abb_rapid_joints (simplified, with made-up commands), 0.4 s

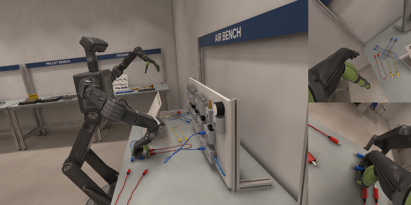R joints 70 56 -107 98 -79 86 47, 288 -312 -3, -3 -6 -100, -99 13 2, 5, tips 17 32 107, 18 59 109, 7 43 74, -10 41 66, -21 39 59. L joints 106 86 -69 104 89 -91 18, 405 449 412, -1 -1 -100, -100 1 1, 96, tips 15 12 123, 21 -106 124, 4 -106 125, -13 -107 122, -28 -104 102. Torso joints 458. Base. Camera 399 -1228 554, 0 97 -25, 99 -2 -11
T_ROB_R: MoveAbsJ [70.2,56.1,-107.2,97.6,-78.7,86.0,47.5], v10, fine, tool0;
T_ROB_R: g_MoveTo 4.5;
T_ROB_R: Set_thumb [17.3,31.5,106.9];
T_ROB_R: Set_index [18.1,58.8,108.9];
T_ROB_R: Set_middle [6.5,43.2,74.3];
T_ROB_R: Set_ring [-9.9,40.6,66.3];
T_ROB_R: Set_little [-21.4,39.2,59.4];
T_ROB_L: MoveAbsJ [106.2,86.4,-68.7,104.4,89.4,-91.1,17.7], v10, fine, tool0;
T_ROB_L: g_MoveTo 96.0;
T_ROB_L: Set_thumb [15.0,12.0,123.1];
T_ROB_L: Set_index [21.1,-105.6,124.2];
T_ROB_L: Set_middle [4.0,-106.2,125.3];
T_ROB_L: Set_ring [-12.5,-106.9,121.5];
T_ROB_L: Set_little [-28.1,-104.4,102.2];
Set_torso [457.6];
Set_base [0.0,0.0,0.0];

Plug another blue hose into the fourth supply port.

T_ROB_R: MoveAbsJ [72.4,58.0,-106.3,100.7,-77.6,88.4,48.9], v60, fine, tool0;
T_ROB_R: g_MoveTo 0.0;
T_ROB_R: Set_thumb [19.8,52.6,93.1];
T_ROB_R: Set_index [22.5,39.2,94.1];
T_ROB_R: Set_middle [6.5,43.3,70.2];
T_ROB_R: Set_ring [-9.9,40.6,62.3];
T_ROB_R: Set_little [-20.4,39.2,56.4];
T_ROB_L: MoveAbsJ [106.2,86.5,-68.6,104.5,89.4,-91.1,17.7], v10, fine, tool0;
